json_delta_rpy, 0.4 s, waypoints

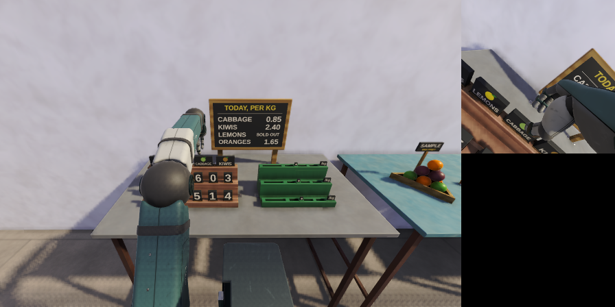R 89 -693 241, 0 -10 -99, 2 -99 10, 32, tips 15 23 124, 24 70 125, 6 70 125. Base. Head -90 28. Camera -60 82 630, 0 -88 -47, -100 0 0

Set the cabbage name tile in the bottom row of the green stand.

{"arm": {"position": {"x": -11.8, "y": -0.4, "z": -0.5}, "rotation": {"roll": 0.0, "pitch": 0.2, "yaw": -0.6}, "thumb": {"thumb_x": 0.1, "thumb_y": -0.3, "thumb_z": 0.0}, "index": {"index_x": 0.0, "index_y": 0.2, "index_z": 0.0}}, "base": {"forward": -0.1, "left": 0.0, "turn_left": 0.0}}
